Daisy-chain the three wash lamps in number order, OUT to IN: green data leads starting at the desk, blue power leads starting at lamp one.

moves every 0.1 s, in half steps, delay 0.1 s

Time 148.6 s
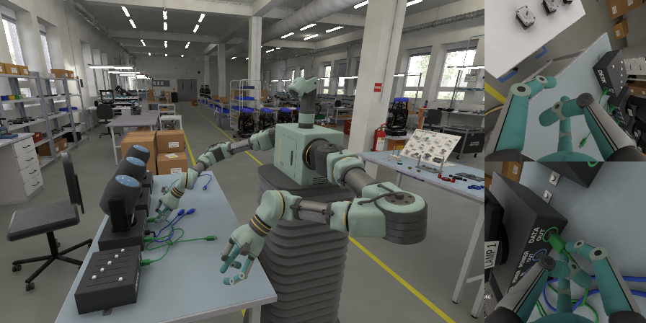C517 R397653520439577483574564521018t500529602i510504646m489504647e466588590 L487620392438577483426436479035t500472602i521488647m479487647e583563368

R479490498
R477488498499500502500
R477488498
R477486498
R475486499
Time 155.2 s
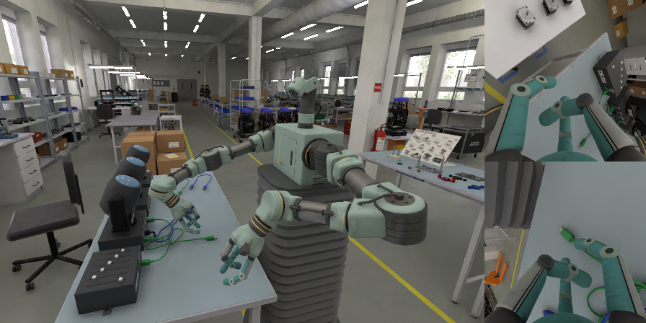C517 R455644489564576507424565492036t500529602i521513647m479513647e465581534 L487620392438577483426436479035t500472602i521488647m479487647e584563368

R504498505
hold
R506498507
hold
hold
hold
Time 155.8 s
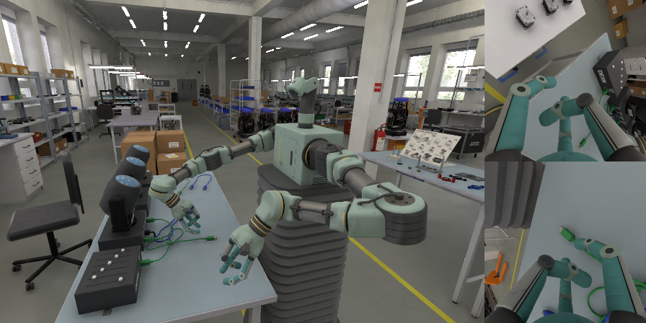C517 R455644490564576507424565492036t500529602i521513647m479513647e465582535 L487620392438577483426436479035t500472602i521488647m479487647e584563368

hold
R511506503
R522518504
R537534506498502501500
R548544508
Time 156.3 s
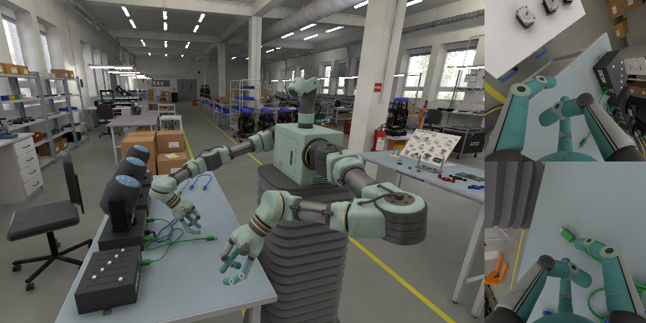C517 R457646489564576507424565492036t500529602i521513647m479513647e465583537 L487620392438577483426436479035t500472602i521488647m479487647e584563368

R548548508
R543546507e509542518
R533534506e508532508
R522524504e509526502
R514512505
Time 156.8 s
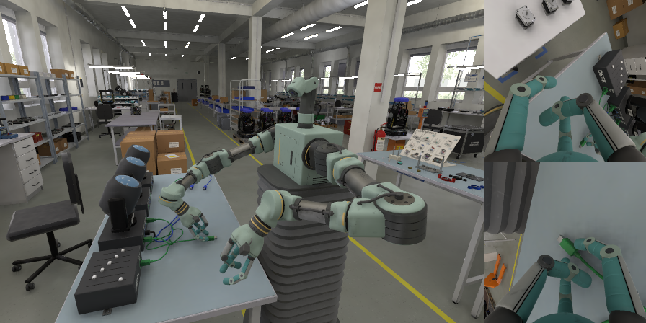C517 R465655490564576506424564492036t500528602i521513647m479513647e465590543 L487620392438577483426436479035t500472602i521488647m479487647e584563368

hold
hold
hold
hold
hold
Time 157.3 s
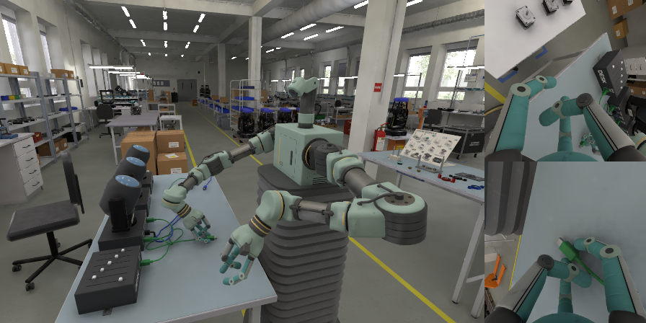C517 R466656491564576506424564492036t500529602i521513647m479513647e465591544 L487620392438577483426436479035t500472602i521488647m479487647e584563368

hold
R501496502
R500496500
hold
hold
hold
